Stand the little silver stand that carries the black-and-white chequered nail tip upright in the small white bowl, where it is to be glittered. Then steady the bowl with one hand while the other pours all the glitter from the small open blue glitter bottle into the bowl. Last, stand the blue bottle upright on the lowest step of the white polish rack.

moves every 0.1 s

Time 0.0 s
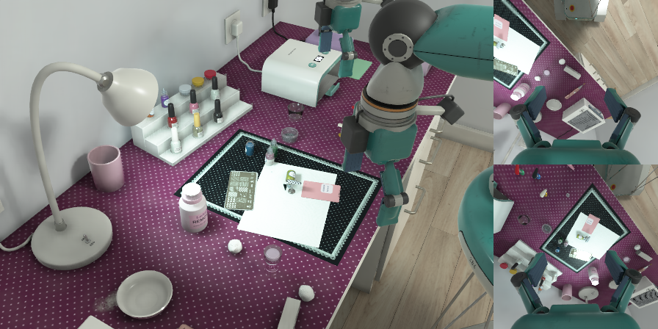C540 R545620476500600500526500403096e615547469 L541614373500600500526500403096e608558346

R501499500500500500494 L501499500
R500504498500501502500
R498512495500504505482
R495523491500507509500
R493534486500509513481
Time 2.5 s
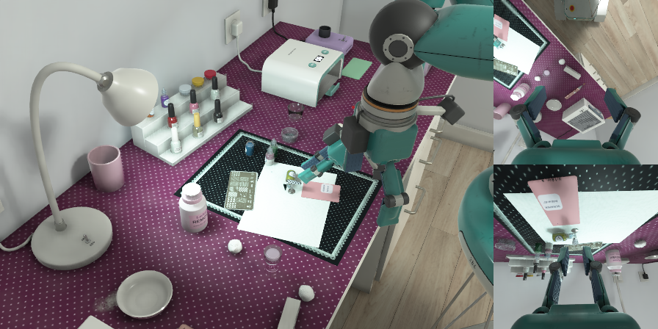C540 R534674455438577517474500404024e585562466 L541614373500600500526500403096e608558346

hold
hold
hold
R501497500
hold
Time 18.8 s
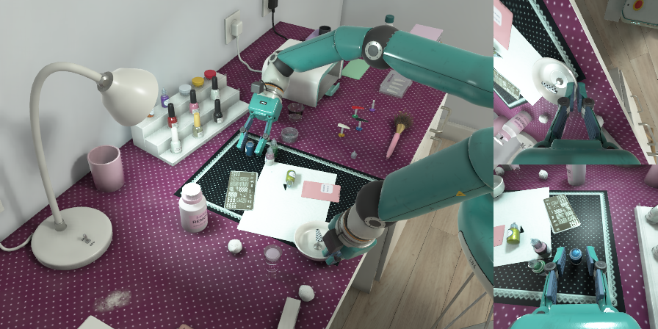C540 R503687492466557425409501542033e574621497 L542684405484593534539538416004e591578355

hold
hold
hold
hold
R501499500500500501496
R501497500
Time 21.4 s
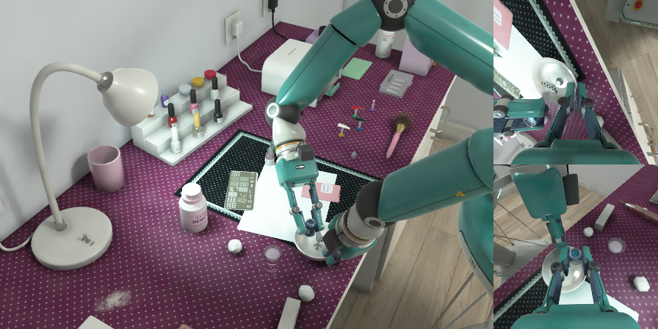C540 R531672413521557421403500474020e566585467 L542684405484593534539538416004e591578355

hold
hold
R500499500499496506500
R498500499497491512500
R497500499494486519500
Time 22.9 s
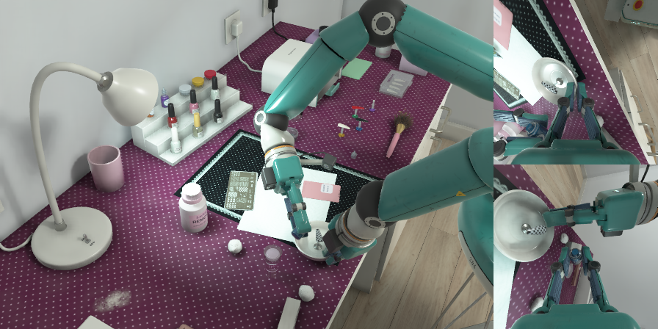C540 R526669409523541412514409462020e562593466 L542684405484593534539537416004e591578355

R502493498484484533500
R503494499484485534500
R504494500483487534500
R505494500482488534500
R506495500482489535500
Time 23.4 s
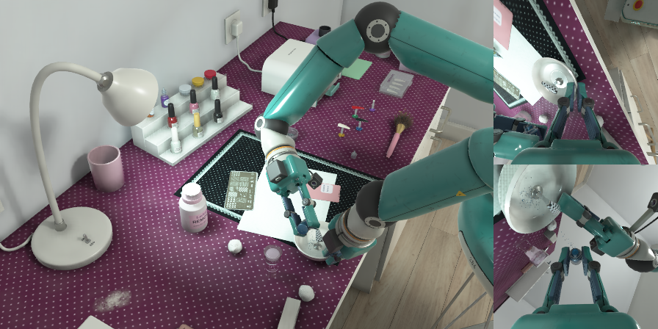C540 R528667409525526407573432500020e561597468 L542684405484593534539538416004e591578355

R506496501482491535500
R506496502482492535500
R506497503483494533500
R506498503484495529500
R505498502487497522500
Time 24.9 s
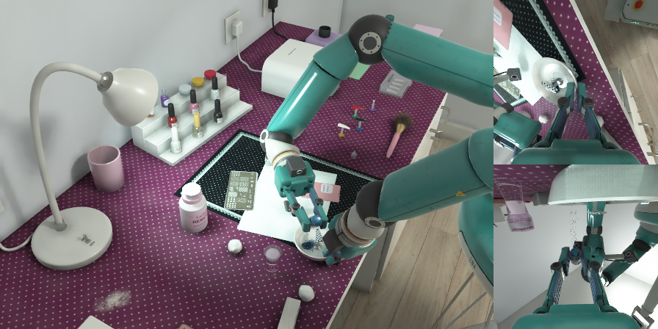C540 R532666410526507404597500526020e560604470 L542684405484593534539538416004e591578355

hold
hold
hold
hold
hold
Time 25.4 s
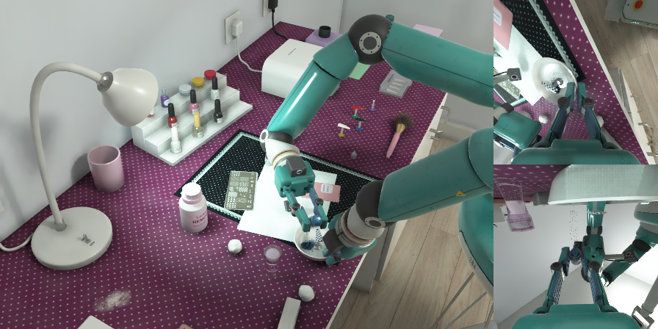C540 R532666410526507404597500526020e560604470 L542684405484593534539538416004e591578355

hold
hold
hold
hold
hold
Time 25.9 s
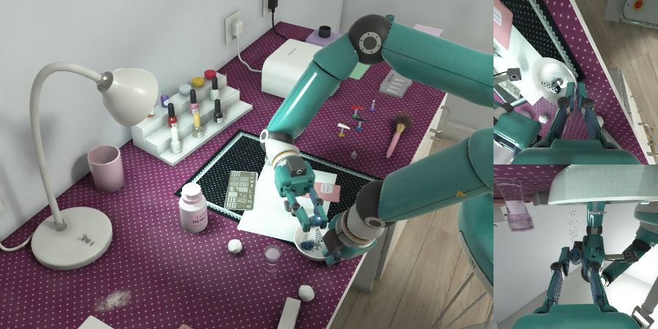C540 R532666410526507404597500526020e560604470 L542684405484593534539538416004e591578355

hold
hold
hold
hold
hold
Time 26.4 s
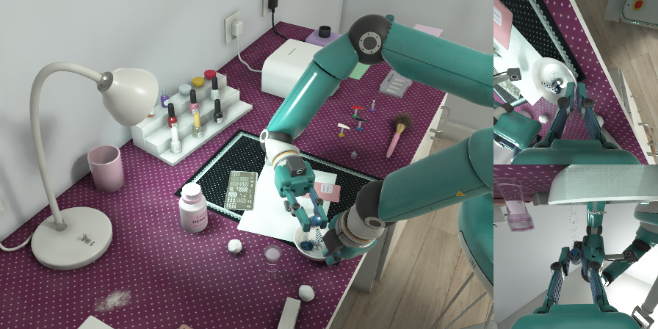C540 R532666410526507404597500526020e560604470 L542684405484593534539538416004e591578355

hold
hold
hold
hold
hold
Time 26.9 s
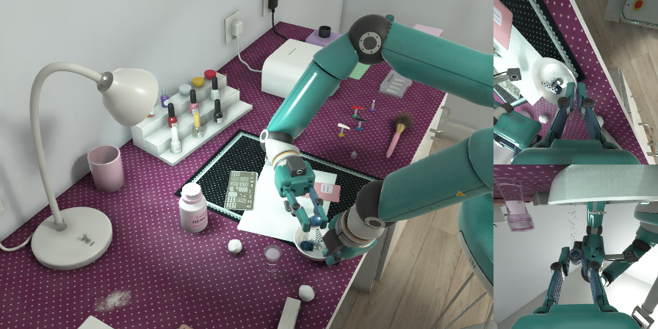C540 R532666410526507404597500526020e560604470 L542684405484593534539538416004e591578355

hold
hold
hold
hold
hold
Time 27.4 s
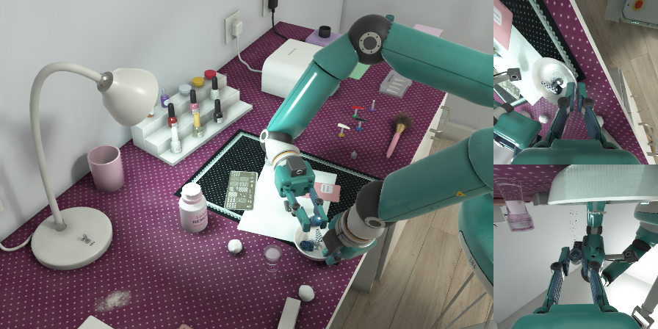C540 R532666410526507404597500526020e560604470 L542684405484593534539538416004e591578355

hold
hold
hold
hold
hold
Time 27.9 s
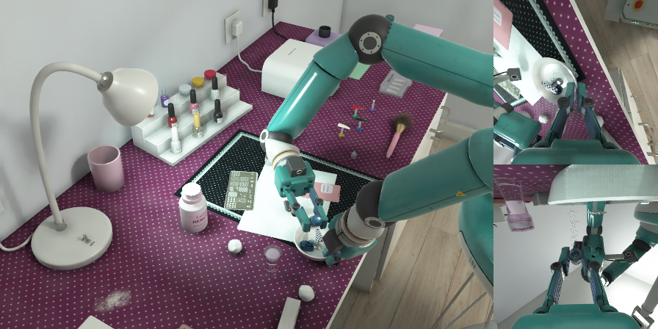C540 R532666410526507404597500526020e560604470 L542684405484593534539538416004e591578355

hold
hold
hold
hold
hold
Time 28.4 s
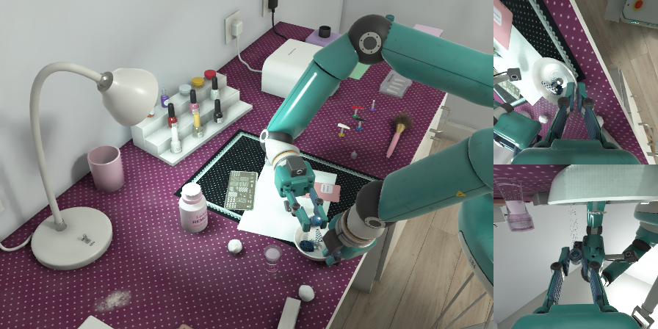C540 R532666410526507404597500526020e560604470 L542684405484593534539538416004e591578355

hold
hold
hold
hold
hold
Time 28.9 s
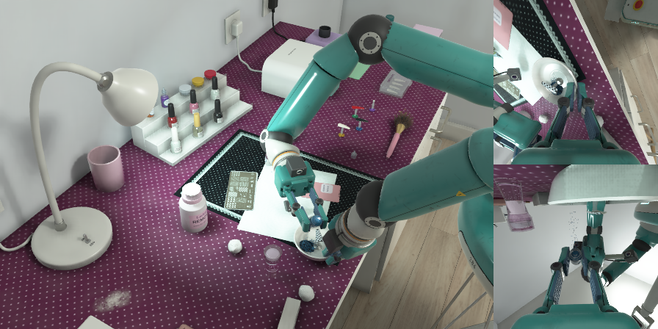C540 R532666410526507404597500526020e560604470 L542684405484593534539538416004e591578355

hold
hold
hold
hold
hold
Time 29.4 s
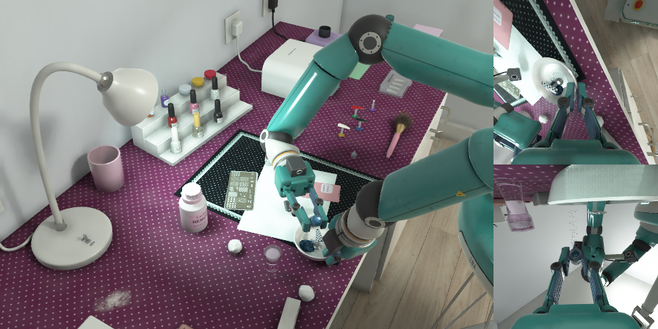C540 R532666410526507404597500526020e560604470 L542684405484593534539538416004e591578355

hold
hold
hold
hold
hold
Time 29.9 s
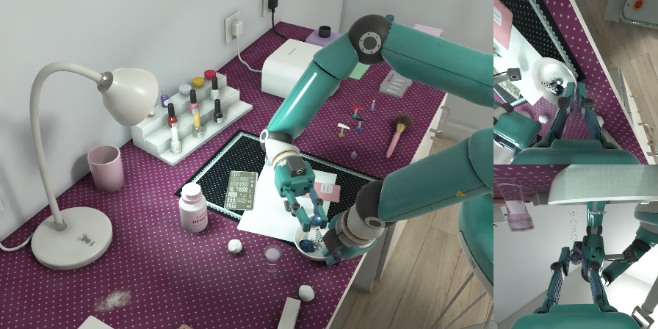C540 R532666410526507404597500526020e560604470 L542684405484593534539538416004e591578355

hold
hold
hold
hold
hold
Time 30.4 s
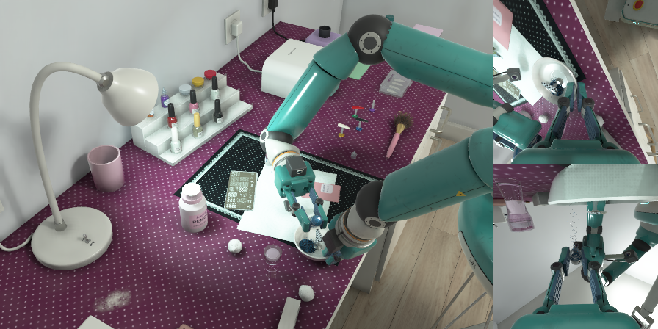C540 R532666410526507404597500526020e560604470 L542684405484593534539538416004e591578355

hold
hold
hold
hold
hold
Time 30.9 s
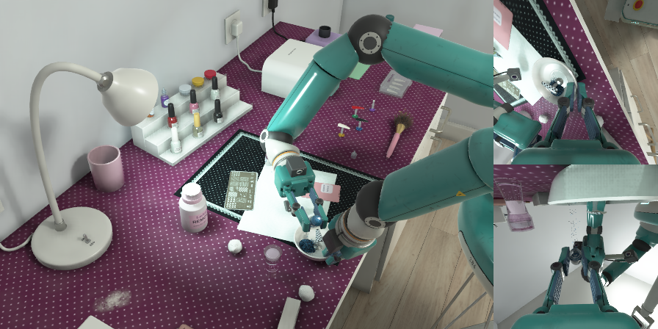C540 R532666410526507404597500526020e560604470 L542684405484593534539538416004e591578355

hold
hold
hold
hold
hold
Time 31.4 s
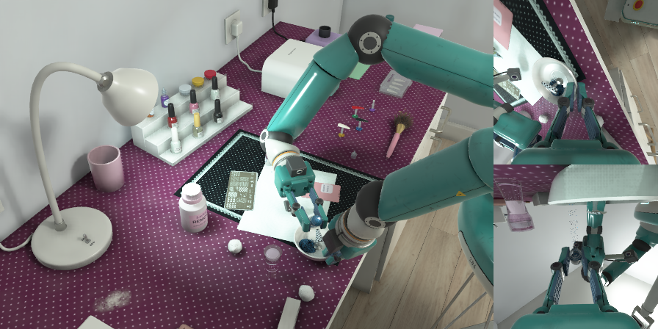C540 R532666410526507404597500526020e560604470 L542684405484593534539538416004e591578355

hold
hold
hold
hold
hold
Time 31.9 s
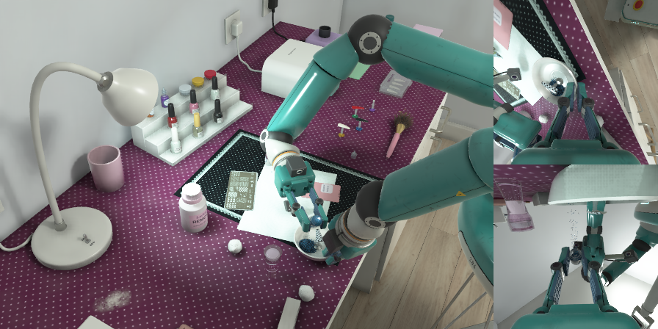C540 R532666410526507404597500526020e560604470 L542684405484593534539538416004e591578355

hold
hold
hold
hold
hold
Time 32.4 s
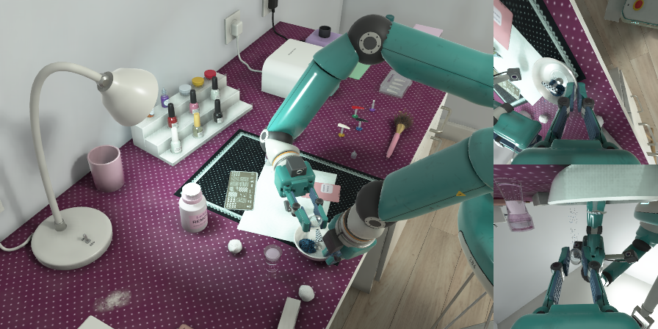C540 R532666410526507404597500526020e560604470 L542684405484593534539538416004e591578355

hold
hold
hold
hold
hold
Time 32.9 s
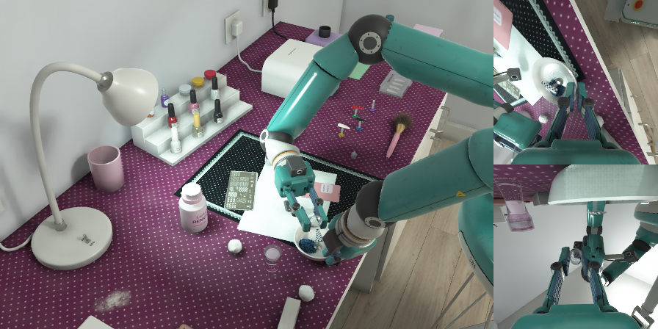C540 R532666410526507404597500526020e560604470 L542684405484593534539538416004e591578355

hold
hold
hold
R500499500501500499500
R499499500503501494500
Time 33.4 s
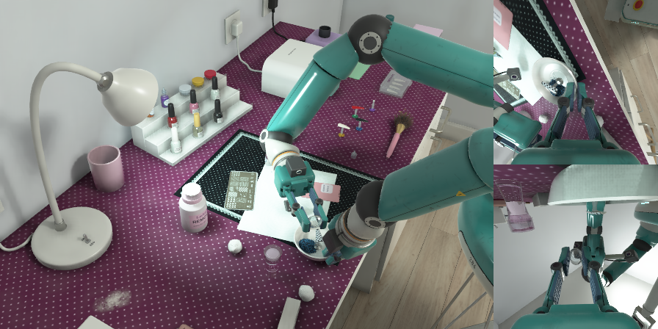C540 R531666410526507404597498526020e560604470 L542684405484593534539538416004e591578355

R498498499507503487500
R497497498512505477500
R495497498516506469500
R494497498520507463500
R494497499522509458500
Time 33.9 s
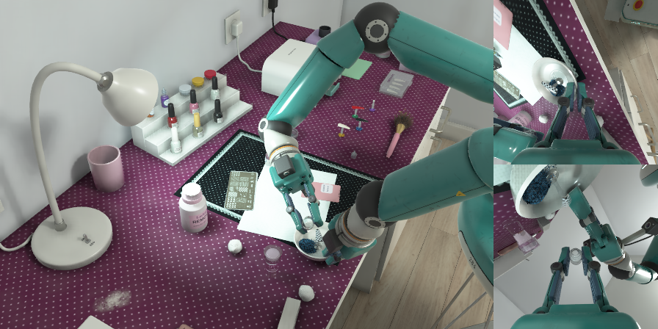C540 R529665409523523405582443506020e562598469 L542684405484593534539538416004e591578355

R495497500522513456500
R495497501521515457500
R496497504520513462500
R496497510520509469500
R494497521520501480500
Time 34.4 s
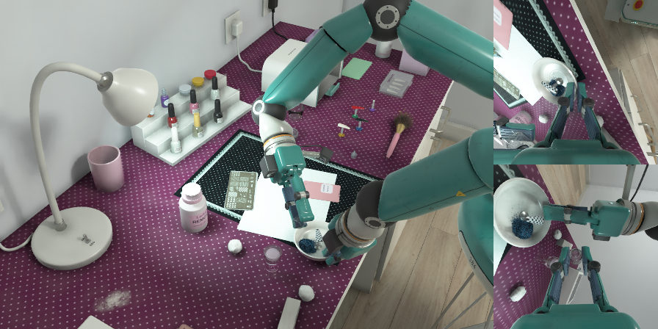C540 R526664412526544414526411462020e564590467 L542684405484593534539538416004e591578355

R492497533519492492500
R491497544519484502500
R490498551519478507500
R489498554519474509500
R488499556519473510500 L500498500500500500515
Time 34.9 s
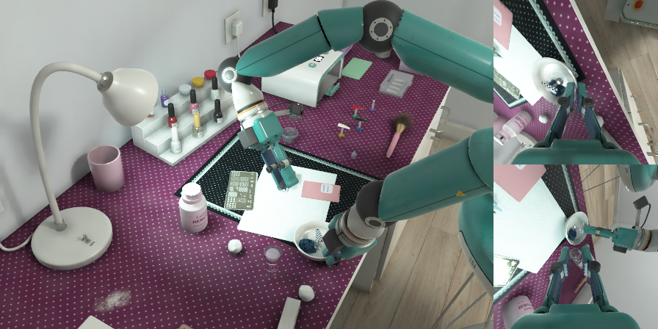C540 R519663438545573449549432446020e561595464 L542684405484593534539538416004e591578355

R488500557519472511500
R488501558520472511500
R488503558520472511500 L501499500
R487504559520471511500
R486505560521471511500
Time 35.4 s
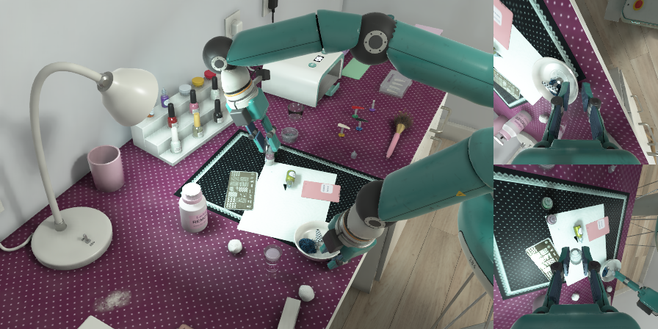C540 R511665470540592503585464462020e558599461 L542684405484593534539538416021e591578355

R485505561521471511500 L501497499
R485506562521470511500 L502490497
R485508562521470511500 L504480494500500500506
R484509562521470512500 L506468489
R484511561521470512500 L507458485500500500515
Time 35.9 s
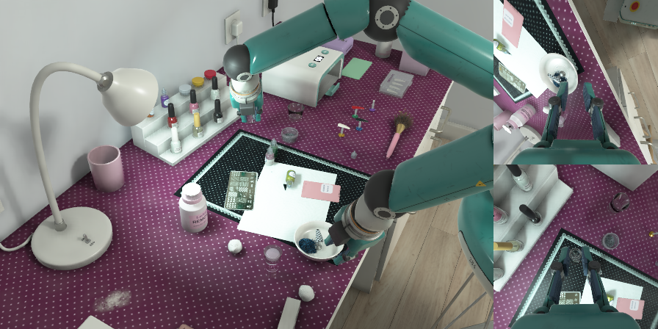C540 R503669501510587548599489499020e564590467 L543676402484593534539538416027e595572351

R484512559521470511500 L508455484
R485514556520471511500 L508457485500500500505
R487513550518474510500 L506467489
R489512541515477508500 L504479493
R492510530511483505500 L501489496
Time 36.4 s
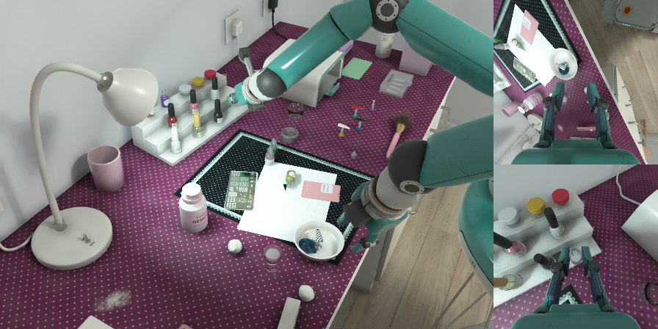C540 R494676531462561569588500548020e569592479 L547656395484593534539538416040e605560344

R496507519507489504500
R499503509503494502500
L501499500
R501499501
hold
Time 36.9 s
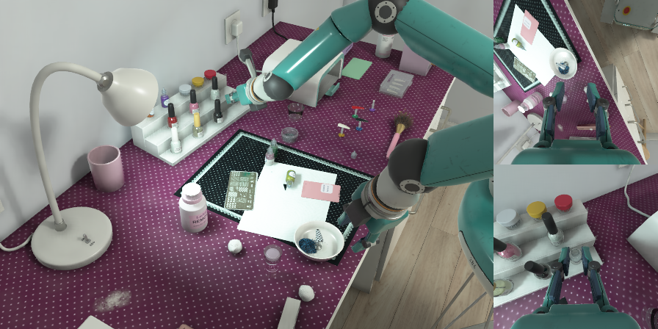C540 R493677535455557569584500554020e570595483 L546656394484593534539538416040e606560344

R501501500
R501507500
R500513500
R500513500
R501511500
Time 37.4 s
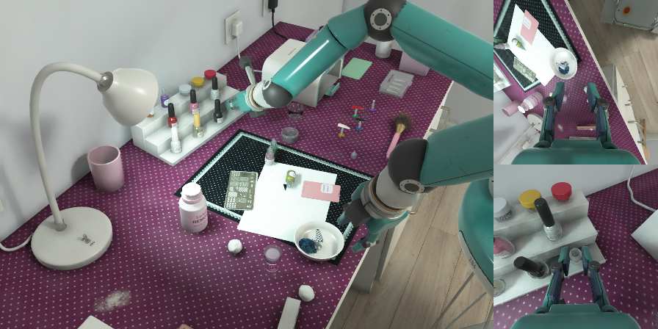C540 R493683535456558569584500554020e569598483 L546656395484593534539538416040e606560344

R501505500
R501501500500500500510
hold
hold
hold
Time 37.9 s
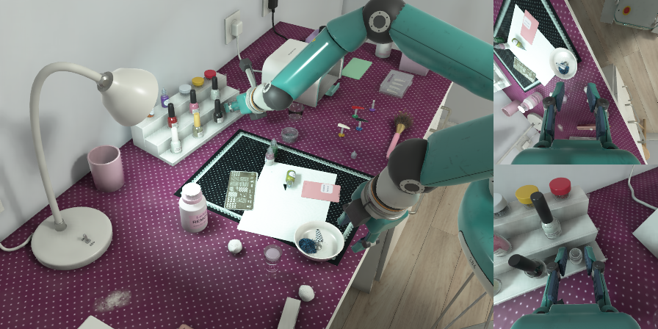C540 R493684535456557569584500554030e568599483 L546656395484593534539538416040e606560344

hold
hold
R503491495
R507483489500501500500
R510476480497505500500
R514473472493511500497
